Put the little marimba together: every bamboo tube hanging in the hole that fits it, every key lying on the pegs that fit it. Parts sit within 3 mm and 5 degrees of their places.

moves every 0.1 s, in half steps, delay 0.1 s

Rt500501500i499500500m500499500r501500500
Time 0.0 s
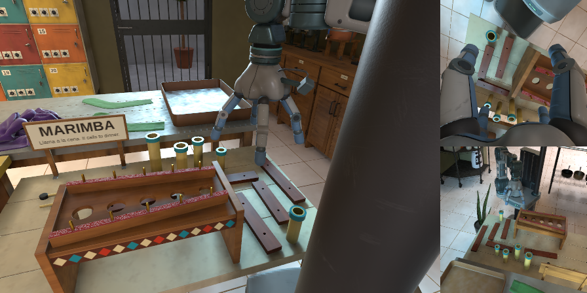C529 R517567377500600500400500506160t500407658i593500658m500593658r407500658e576509336

R500498500t500512500i488500500m500488500r512500500
R500496500
R500494500t500511499i489500499m500489499r511500499
Rt500510499i490500499m500490499r510500499
Rt500511500i489500500m500489500r511500500
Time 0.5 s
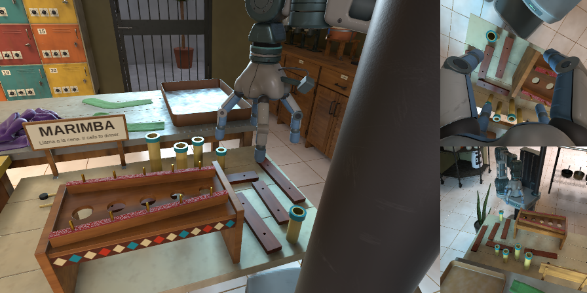C529 R517567377500600500400500506143t500419658i582500658m500582658r418500658e576509336

Rt500513500i488500500m500488500r512500500
Rt500513500i488500500m500488500r512500500
Rt500512500i488500500m500488500r512500500
R500496500t500512500i488500500m500488500r512500500
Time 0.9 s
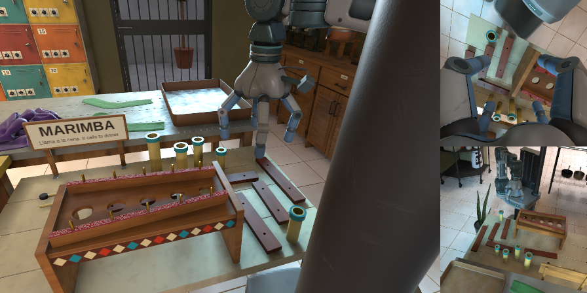C529 R517566377500600500400500506116t500434657i569500658m500569658r431500658e576509336

R500482500t500512500i488500500m500488500r512500500e500482500
R500464500t500512500i488500500m500488500r512500500e500464500
R500450500t500512500i488500500m500488500r512500500e500454500
R500448500t500505500i488500500m500488500r512500500e500456500
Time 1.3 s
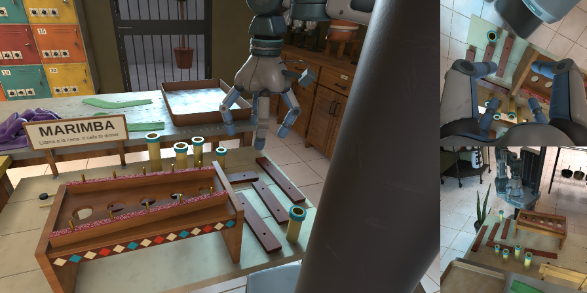C529 R517562377500600500400500506087t500449657i555500658m500555658r445500658e576505336

R500452500t500505500i495500500m500495500r505500500e500456500
R502456499i495500500m500495500r505500500e500456500
R500456500t500508499i490500498m500490498r510500498e500456500
R500462500t500501500i498500500m500498500r502500500e500456500
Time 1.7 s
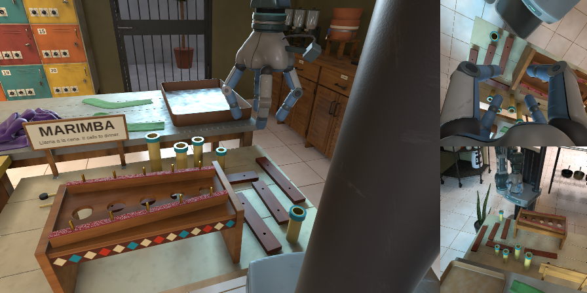C529 R517552377500600500400500506070t500456657i546500658m500546658r454500658e576496336

R500478500e502464499
Ri503500501m500503501r497500501
hold
R500498500
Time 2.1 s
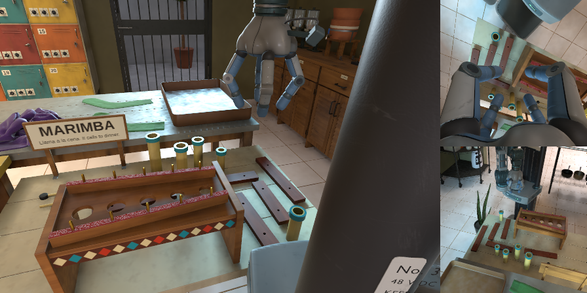C529 R517547377500600500400500506066t500458657i543500658m500543658r457500658e576489336

hold
hold
B499500501
B492500510
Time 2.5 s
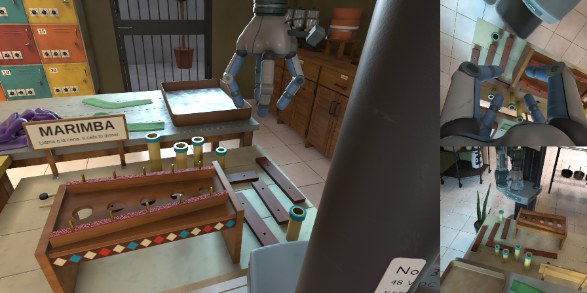C529 R517547377500600500400500506066t500458657i543500658m500543658r457500658e576489336

B479500525
R498498495 B465499543
R497498493 B455498557
B449497565
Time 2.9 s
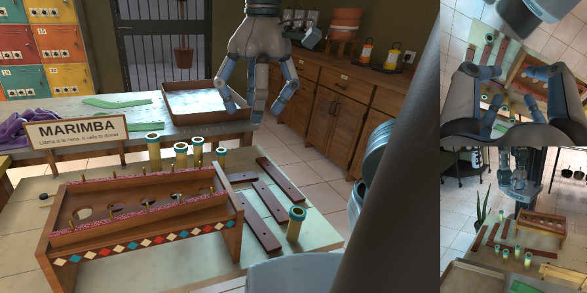C529 R511547366500600500400500499066t500457657i543500658m500543658r457500658e573489329

B447497565
B450497559
B459498548
B471499534
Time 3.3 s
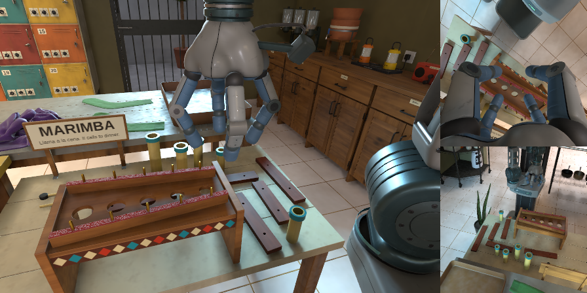C529 R497547333500600500402500480066t500457657i543500658m500543658r457500658e564489309

B486499516
B501500509
R501500506 B516500516
B530500533
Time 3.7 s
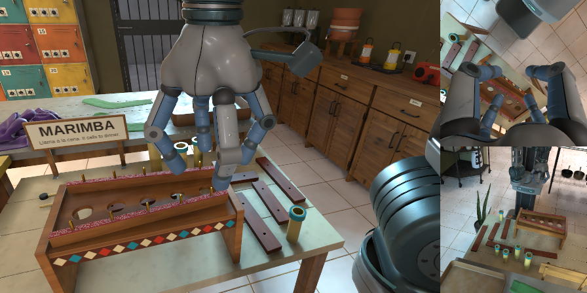C529 R493547321500600500404500473066t500457657i543500658m500543658r457500658e562489302

B542501549
R496502502 B551503562
B558503570
B561504570
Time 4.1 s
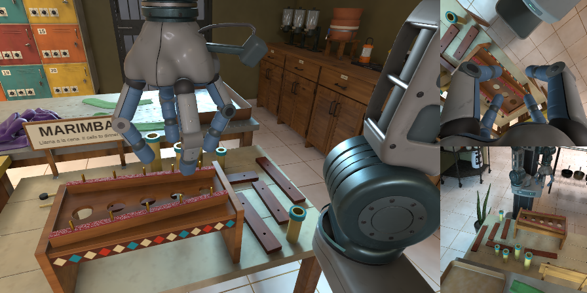C529 R479547328500600500408500461066t500457657i543500658m500543658r457500658e550489318

B560504569
B555503564
B548503554
B538502543
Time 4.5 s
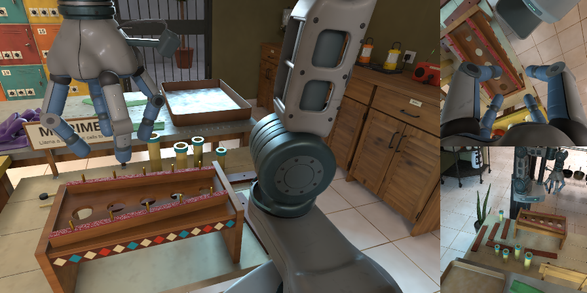C529 R454547334500600500418500443066t500457657i543500658m500543658r457500658e526489338

B525501528
R504498498 B511501510
hold
hold
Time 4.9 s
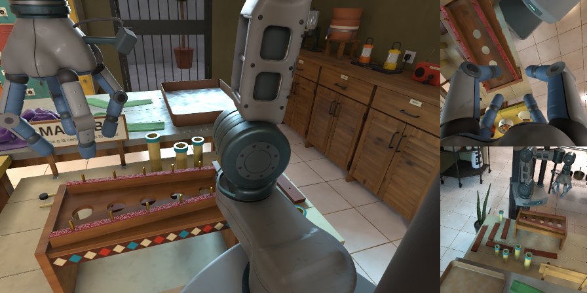C529 R443547335500600500424500435066t500457657i543500658m500543658r457500658e514489346

hold
hold
hold
R501484506500502500500 B500500500
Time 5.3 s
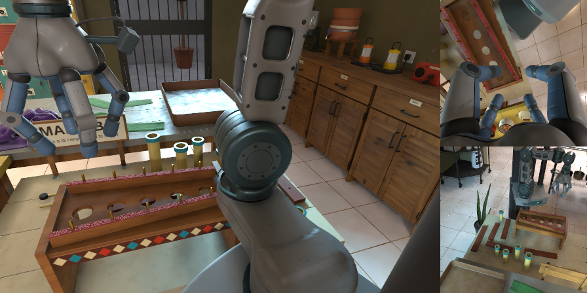C529 R444547335500600500424500435066t500457657i543500658m500543658r457500658e515489346

R498474521500504500500
R497490552500510500500
R496516580500516500500
R495534598500524500500
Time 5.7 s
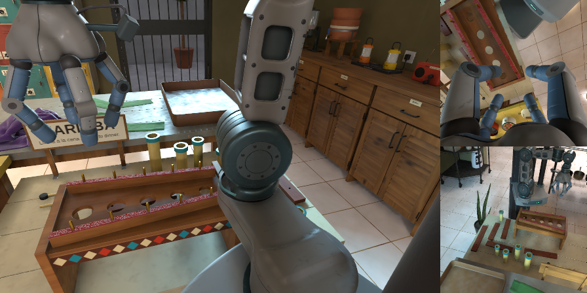C529 R443544339500600500422500438066t500457657i543500658m500543658r457500658e515489346

R495540603500528500500
R493542604500530500500
R492544602500530500500
R492544602501530502500
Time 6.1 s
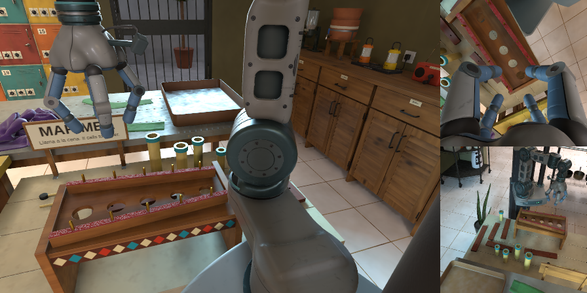C529 R442552360500600499412500453066t500457657i543500658m500543658r457500658e513489347

R494544601503532501500
R495544603503532501500
R493544604503530501500
R492544602503530501500
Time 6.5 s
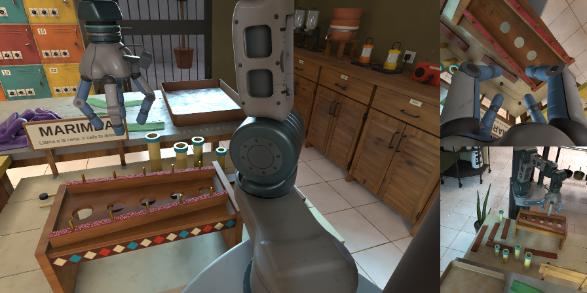C529 R441561381500600499403500474066t500457657i543500658m500543658r457500658e507490353

R492544602503532501500
R492544602503532501500
R493546604500532500500
R492546602500532500500
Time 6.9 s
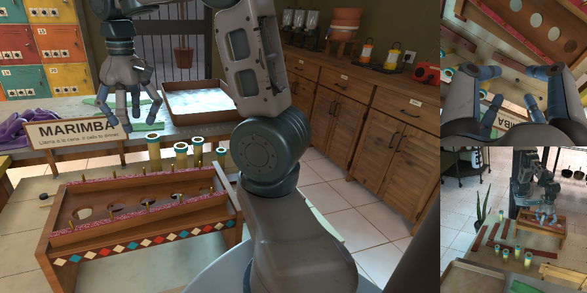C529 R440570402500600500400500496066t500457657i543500658m500543658r457500658e499494362

R492546602503530501500
R492544602503530501500
R492544602503530501500
R490546601503532501500
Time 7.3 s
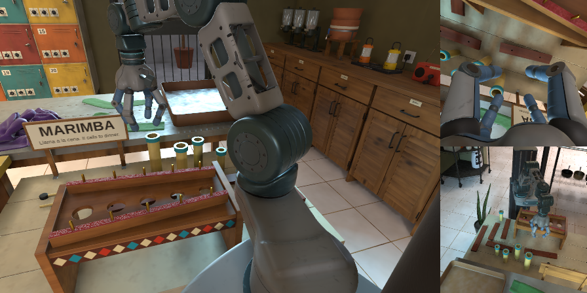C529 R439579423500600499402500518066t500457657i543500658m500543658r457500658e490501375

R491546598503532501500
R492546591503528501500
R493544579502524499500
R493542553502516499500
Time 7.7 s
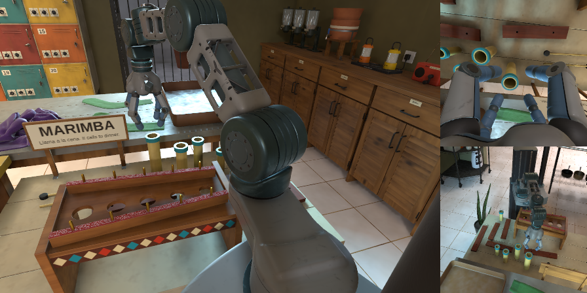C529 R438589444500600499408500538066t500457657i543500658m500543658r457500658e482514388

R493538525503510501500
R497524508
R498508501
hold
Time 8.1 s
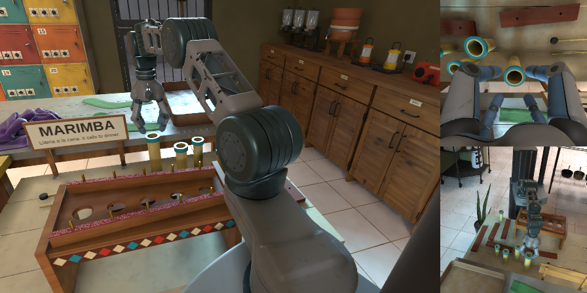C529 R438596451500600500411500546066t500457657i543500658m500543658r457500658e479522393

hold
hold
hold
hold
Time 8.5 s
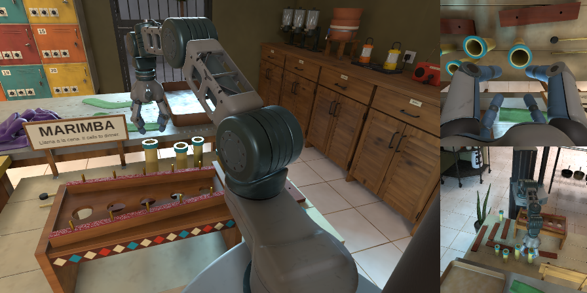C529 R437596451500600500411500546066t500457657i543500658m500543658r457500658e479522393

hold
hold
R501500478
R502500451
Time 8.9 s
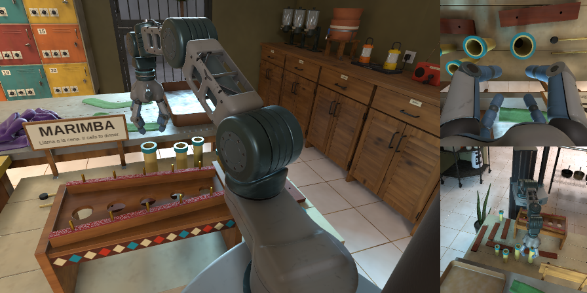C529 R437596451500600500411500546066t500457657i543500658m500543658r457500658e479522393

R505498426e526446460
R507498416
R506500425
R504500444
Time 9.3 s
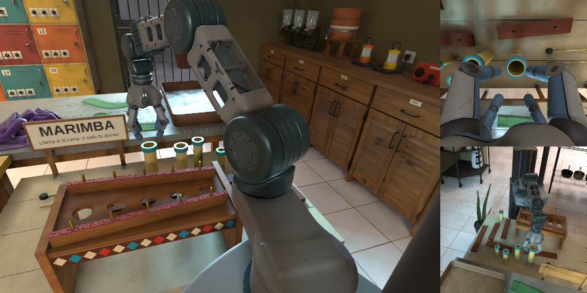C529 R438597438500600501411500546066t500457657i543500658m500543658r457500658e484512385

R501500471
R500500491
hold
hold
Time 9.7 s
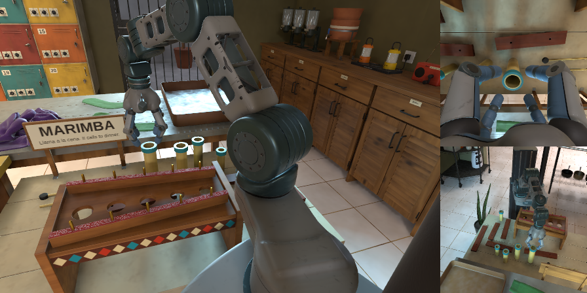C529 R438597430500600500411500546066t500457657i543500658m500543658r457500658e486507381

hold
hold
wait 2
R500522509
R498542516
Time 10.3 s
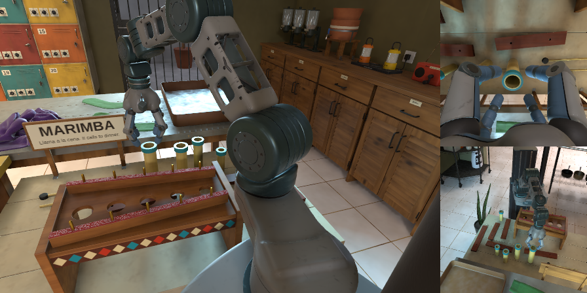C529 R438597430500600500411500546066t500457657i543500658m500543658r457500658e486508381

R498546516
R500534511
R502520504
R501512502
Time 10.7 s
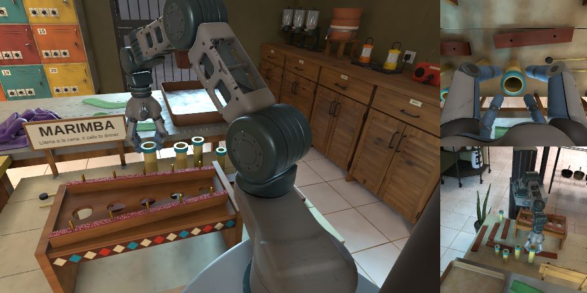C529 R438605433500600500411500546066t500457657i543500658m500543658r457500658e483512384

R500506500
hold
hold
R500500500
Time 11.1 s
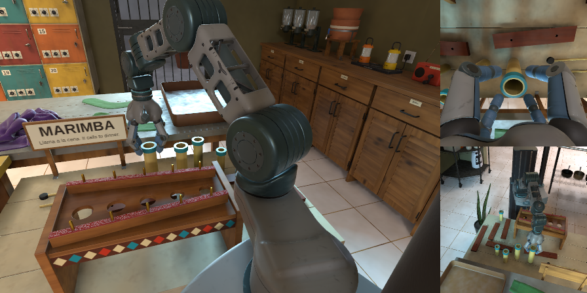C529 R438606433500600500411500546066t500457657i543500658m500543658r457500658e483512385

hold
Rt500512500i488500500m500488500r512500500
Rt500503500i494500499m500494499r506500499
Rt500503500i496500500m500495500r505500500
Rt500502500i497500500m500497500r503500500
Rt500507499i491500498m500492498r508500498
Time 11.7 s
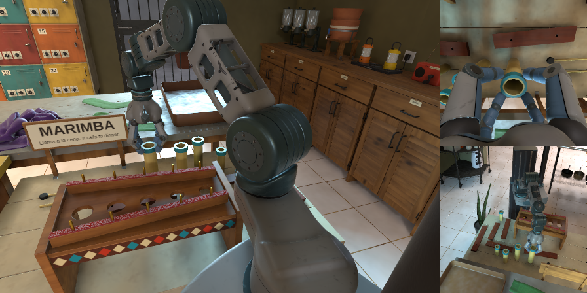C529 R438606433500600500411500546055t500462658i537500658m500536658r464500658e483512385

Rt500504500i495500500m500495500r505500500
Rt500502499i496500499m500496499r504500499
Rt500506497i490500496m500489496r511500496
Rt500511496i483500493m500482493r518500493
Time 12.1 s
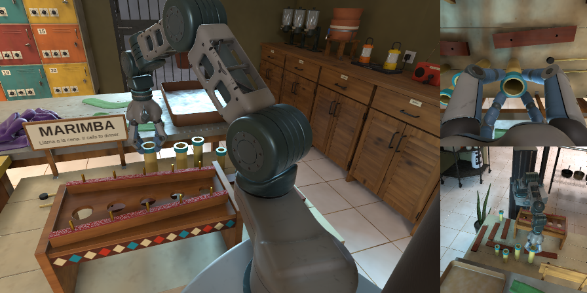C529 R438606433500600500411500546048t500466657i534500658m500534658r466500658e483512385

Rt500511496i482500493m500482493r519500493
R500490500r518500493
R500472500
R500446500500498500500
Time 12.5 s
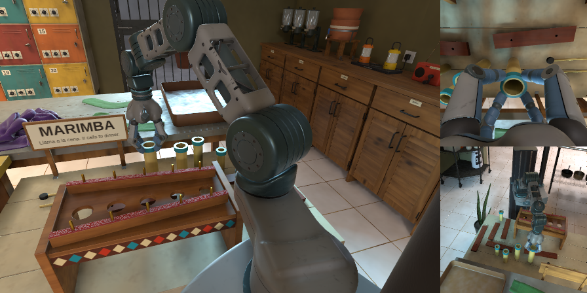C529 R438605433500600500411500546045t500468656i532500657m500532657r468500657e483512384

R500422500500496500500
R500404500500494500500
R498392496500492500500
R497388488499492498500
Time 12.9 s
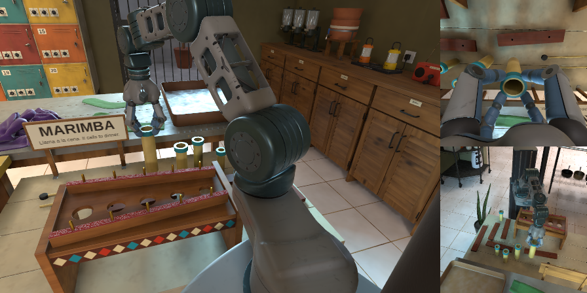C529 R438588433500600500410500543045t500468656i532500657m500532657r468500657e486507381

R494388476499492498500
R491394460500490500500
R488402444500490500500
R486416428499490498500e508478459
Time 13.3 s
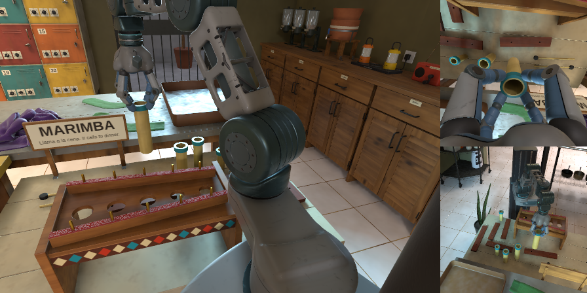C529 R437566427500600501407499537045t500468656i532500657m500532657r468500657e487502376

R481430412497492499500e511476456
R481446401497492499500
R478458396500490500500
R476466390500490500500
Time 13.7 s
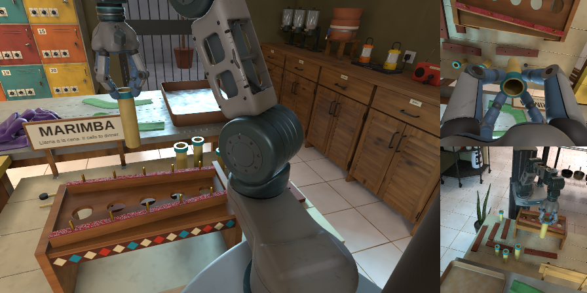C529 R433552409500600500405500531045t500468656i532500657m500532657r468500657e489497366

R476470390499492498500
R478472390499492498500
R476474390499490498500
R478478390500490500500
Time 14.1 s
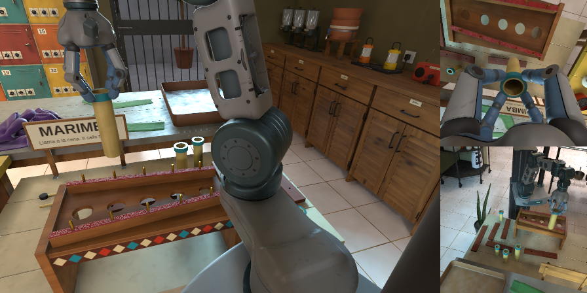C529 R428546386500600500403500525045t500468656i532500657m500532657r468500657e492492355

R477486388500490500500
R477508392499490498500
R478534400499490498500
R483556422500492500500
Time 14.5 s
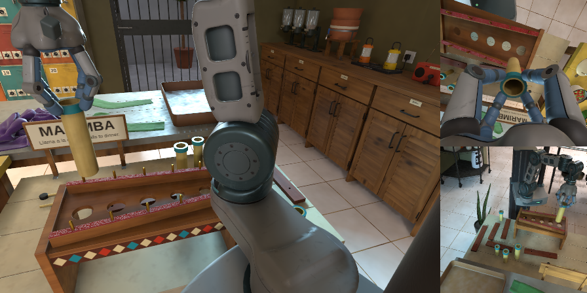C529 R423546363500600500402500518045t500468656i532500657m500532657r468500657e493490347

R492568451500492500500
R497564479498494501500
R498550495
R500530500
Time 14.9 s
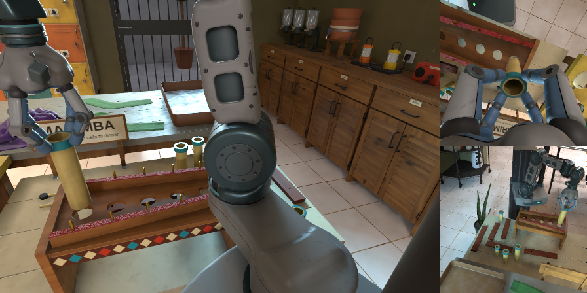C529 R421559354500600500401500513045t500468656i532500657m500532657r468500657e493490345

hold
hold
hold
hold
R500500500503498501500
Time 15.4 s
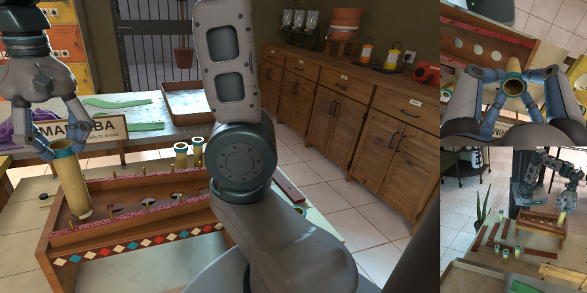C529 R421562354500600500401500513045t500468656i532500657m500532657r468500657e493490345

R501502502503498503500
R500506500
R500510500
R500514500
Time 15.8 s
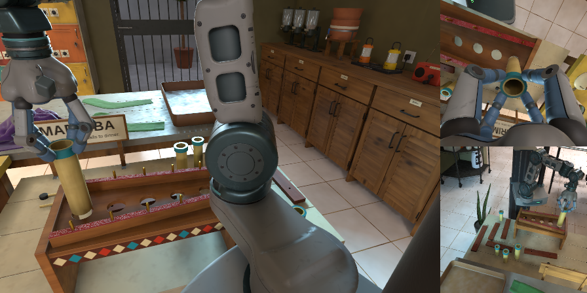C529 R422563354499600501401499512045t500468656i532500657m500532657r468500657e494490345

R500514500
R500508500
R500504500
hold
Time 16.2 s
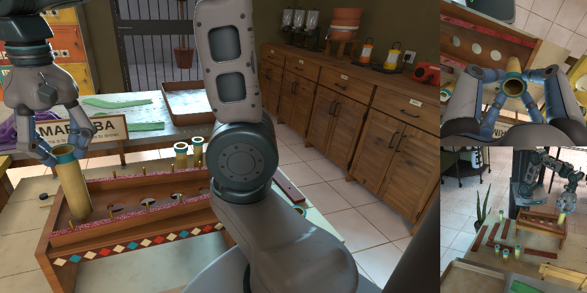C529 R421565354499600501401499512045t500468656i532500657m500532657r468500657e493490345

hold
R500498500
hold
R500500500500504500500
R500502500500516500500
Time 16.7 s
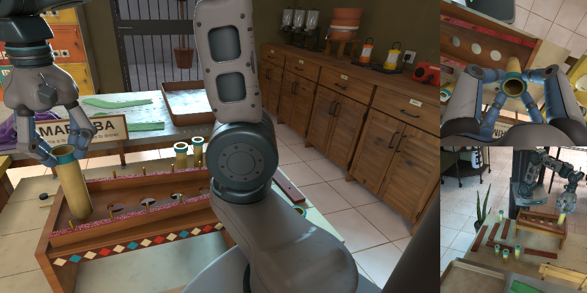C529 R421565354499600501401499513045t500468656i532500657m500532657r468500657e493490345

R500506500500530500500
R500510500501538502500
R500516500500538500500
R500530500500530500500
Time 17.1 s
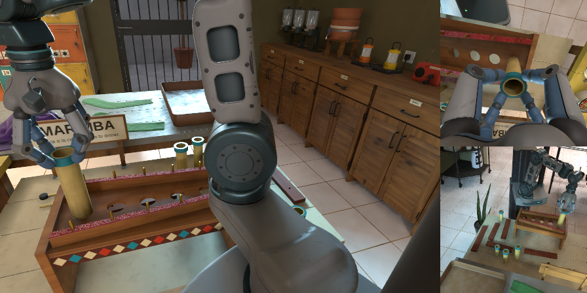C529 R421567354499600502406498533045t500468656i532500657m500532657r468500657e493490344

R500548500500522500500
R502574499500512500500
R502596499e474512511
R501608502
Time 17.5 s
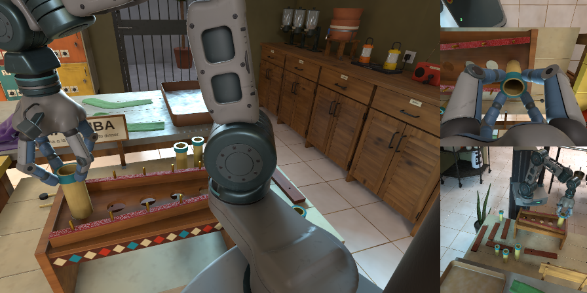C529 R421579354499600502411499546045t500468656i532500657m500532657r468500657e490490345

R501604502
R500580500
R502552499
R500528500
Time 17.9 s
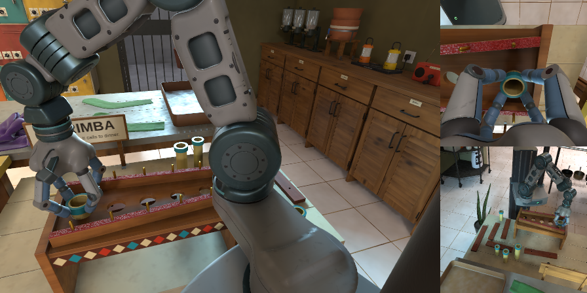C529 R421598354500600502411499546045t500468656i532500657m500532657r468500657e483494347

R500514500
hold
R500500500
Rt500509497m500482492
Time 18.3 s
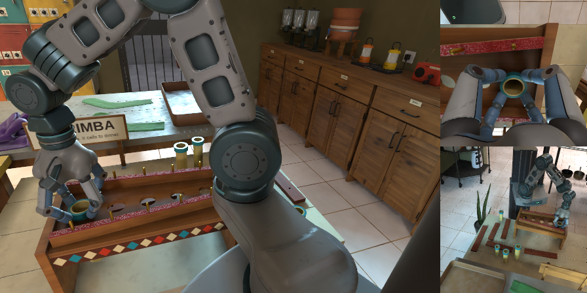C529 R421601354499600502411499546045t500468656i532500657m500532657r468500657e481494347

hold
hold
Rt500505499i491500497m500491497r509500497
Rt500501500i501500500m500500501r499500500
Rt500498500i502500500m500502500r498500500
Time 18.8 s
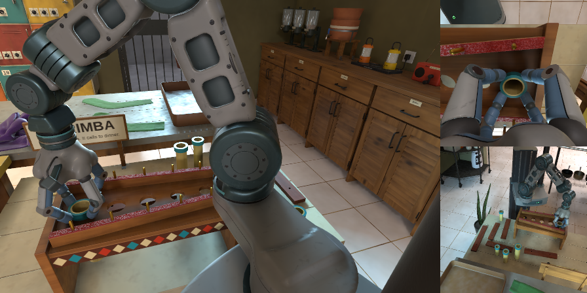C529 R421601354499600502411498546046t500467657i533500657m500532657r467500657e481494347

Rt500496500i504500500m500504500r496500500
Rt500493500i507500500m500507499r493500500
Rt500493500i507500500m500507500r493500500
Rt500496500i505500500r495500500
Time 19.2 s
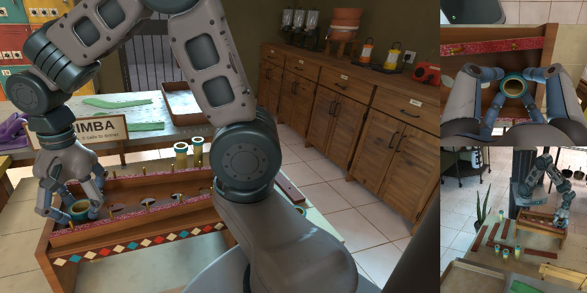C529 R421601354499600502411498546057t500462657i538500657m500538657r462500657e481494347

hold
R500486500
R500464500
R504438509
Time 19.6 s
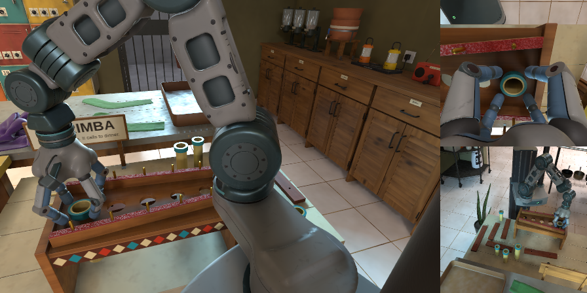C529 R421599354499600502411498546063t500459657i541500657m500541657r459500657e481494347

R512418523
R524422549
R536444576
R545474596
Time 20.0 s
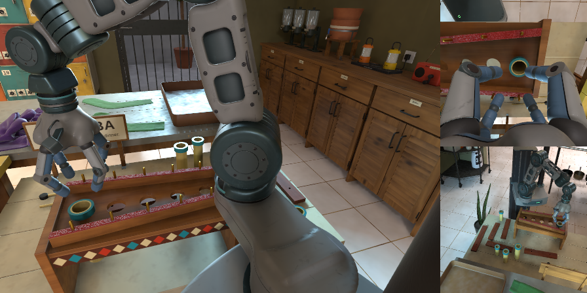C529 R425584361498600502411498546063t500459657i542500657m500541657r459500657e490491347

R549496607
R551508606
R551514606499500498500
R550514605
